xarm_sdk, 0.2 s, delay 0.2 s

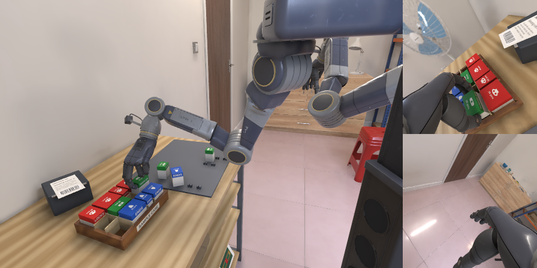R 533 -64 1058, 0 0 -100, 100 0 0, 96, tips 15 -12 123, 21 106 124, 4 106 125, -13 107 122, -28 104 102. L 164 612 865, -1 1 -100, 92 -39 -1, 47, tips 16 -14 124, 24 -77 126, 6 -76 125, -10 -42 56, -22 -41 51. Base. Camera -450 377 1259, 93 4 -37, 2 -100 -5
right.set_servo_cartesian([532.7, -64.0, 1058.2, -179.9, 0.2, 90.0])
right.set_gripper_position(850)
right.move_thumb(14.9, -12.0, 123.1)
right.move_index(21.1, 105.6, 124.2)
right.move_middle(3.9, 106.3, 125.3)
right.move_ring(-12.6, 106.7, 121.6)
right.move_little(-28.2, 104.4, 102.2)
left.set_servo_cartesian([163.8, 612.2, 864.8, -179.4, -0.6, 67.0])
left.set_gripper_position(416)
left.move_thumb(15.7, -14.4, 124.2)
left.move_index(23.5, -76.6, 125.5)
left.move_middle(6.3, -76.2, 125.2)
left.move_ring(-10.3, -42.0, 55.9)
left.move_little(-21.8, -41.5, 50.8)
base.move(0.0, 0.0, 0.0)

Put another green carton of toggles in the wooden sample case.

right.set_servo_cartesian([532.6, -64.1, 1058.3, -179.9, 0.1, 90.0])
left.set_servo_cartesian([164.0, 613.9, 855.1, -179.6, 0.5, 67.0])
left.set_gripper_position(286)
left.move_thumb(15.2, -23.4, 123.2)
left.move_index(23.7, -72.5, 124.3)
left.move_middle(6.2, -71.6, 124.2)
left.move_ring(-10.5, -42.3, 55.8)
left.move_little(-21.4, -41.5, 50.7)
base.move(0.0, -0.2, 0.0)
